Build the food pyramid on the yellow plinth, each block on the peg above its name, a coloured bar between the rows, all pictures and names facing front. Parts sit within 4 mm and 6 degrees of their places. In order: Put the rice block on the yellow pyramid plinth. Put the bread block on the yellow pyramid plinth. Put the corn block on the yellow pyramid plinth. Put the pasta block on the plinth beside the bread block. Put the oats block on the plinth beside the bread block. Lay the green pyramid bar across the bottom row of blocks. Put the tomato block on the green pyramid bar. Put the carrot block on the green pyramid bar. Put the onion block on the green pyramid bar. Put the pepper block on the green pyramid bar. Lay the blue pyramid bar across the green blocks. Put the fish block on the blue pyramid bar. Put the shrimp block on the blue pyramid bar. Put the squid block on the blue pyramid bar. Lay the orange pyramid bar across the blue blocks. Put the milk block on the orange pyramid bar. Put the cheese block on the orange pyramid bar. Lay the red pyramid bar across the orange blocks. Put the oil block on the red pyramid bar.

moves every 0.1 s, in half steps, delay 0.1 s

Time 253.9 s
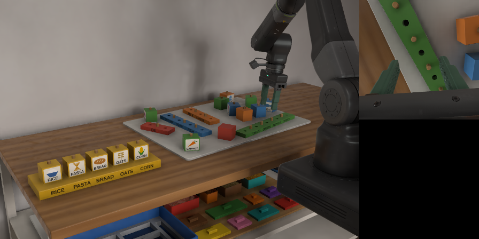C519 R582615614493600496457500590060e589485556

R502508499506460491500
R502504499503480498500
R501500497502494499500
hold
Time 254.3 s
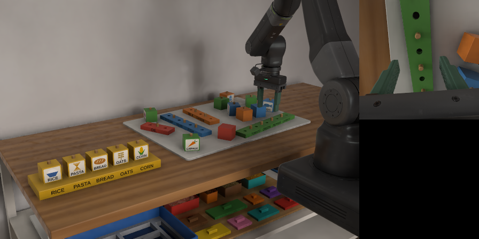C519 R582617615500600500431500572060e586486556

R499498498
R500502500
R500516500
R502532499
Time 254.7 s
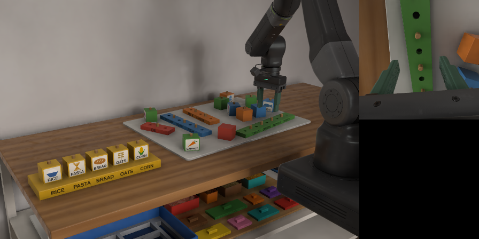C519 R582617615500600500430500572060e586486557

R501542497
R501548497
R501546497
R501538497
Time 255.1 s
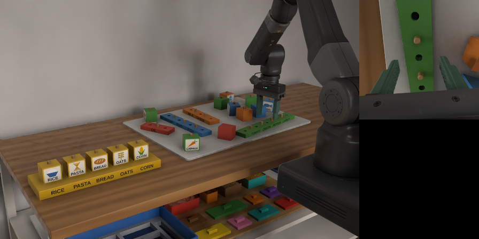C519 R582626615500600500431500572060e584491562

R501526497
R501518497
hold
hold
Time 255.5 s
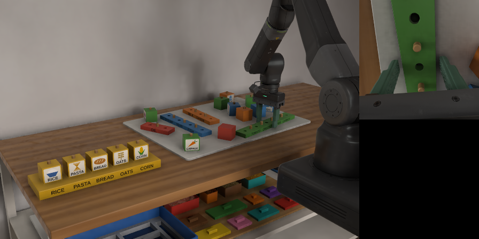C519 R582633615500600500431500572060e582495566

R499498498
hold
R501498497500500500460
R501498497500500500460
R501498497500500500460
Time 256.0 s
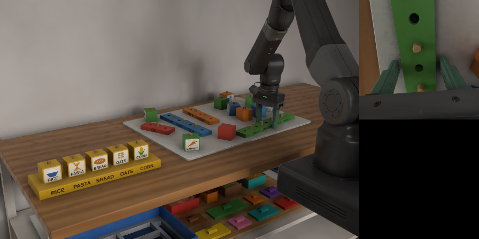C519 R582633615500600500431500572060e582495567

R499500498500500500460
R499500498500500500490
R499500498501500502490
R502496499500500500490
R502480499500500500500
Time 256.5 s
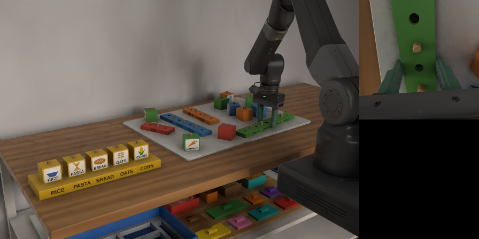C519 R582633615500600500431500572047e582495566

R499460498
R498436497
R496420493
R479412483
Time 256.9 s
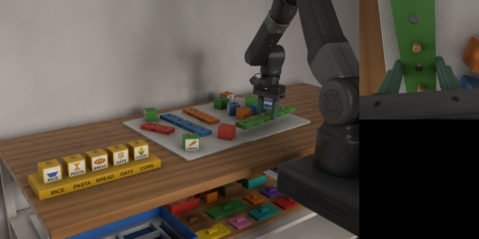C519 R582623615500600500431500572047e584490561

R457412466500502500500
R430428448
R412452435500502500500
R402472430500504500500
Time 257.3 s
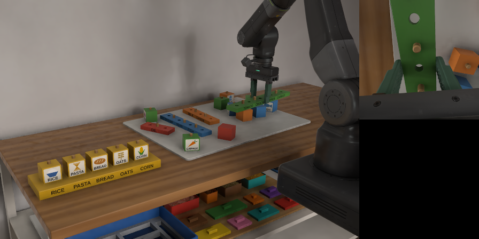C519 R570606606500600500431500573047e584480546

R400486427498504501500
R399494425498504501500
R399498425
R399500425500504500500
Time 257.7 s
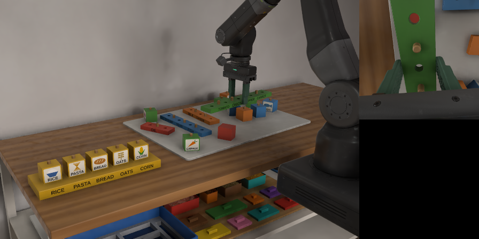C519 R548603591500600500434500575047e576477535

R400502427
R400502427499504503500
R397500426499504503500
R399500425498504501500
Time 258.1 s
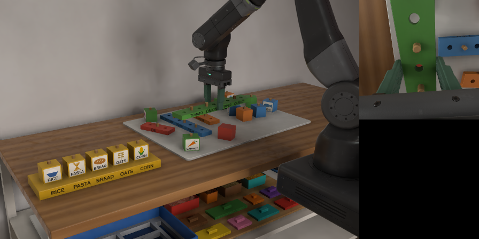C519 R526604575500600500436500577047e567477526

R400502427498504501500
R398502428499504503500
R398500428501504502500
R400500427500504500500
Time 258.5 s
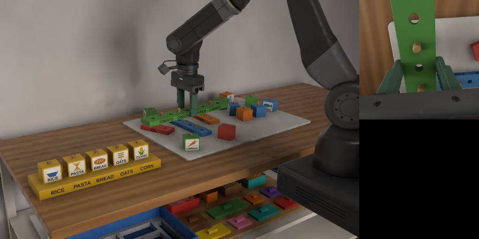C519 R503604559500600500439500579047e557480519

R400502427498504501500
R400502427498504501500
R400500427498504501500
R401500429
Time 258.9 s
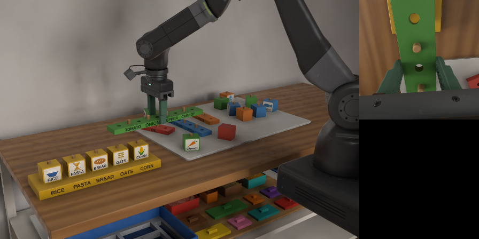C519 R480604543501600500441500581047e546486512

R401500429501502502500
R401500429501504502500
R403502427
R409510433498502501500
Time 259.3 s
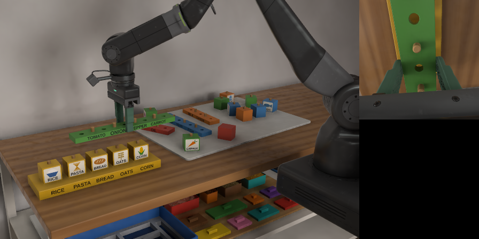C519 R458605527501600501443500582047e534494504

R419518441498504501500
R444530458
R469534475
R490522492
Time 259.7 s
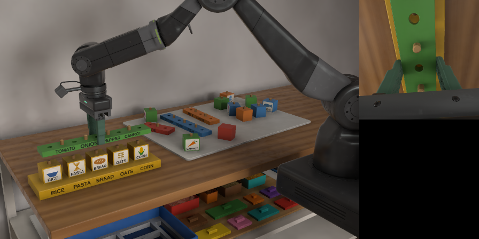C519 R442611515501600500445500583047e522506498

R499504498
hold
hold
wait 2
R506496501
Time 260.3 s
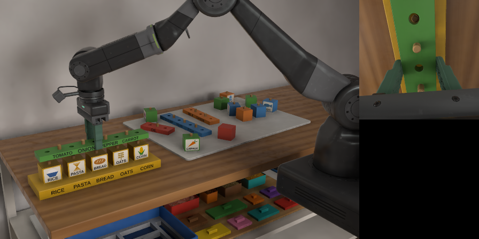C519 R441612515500600500445500583047e520509497

hold
R506496501
hold
hold
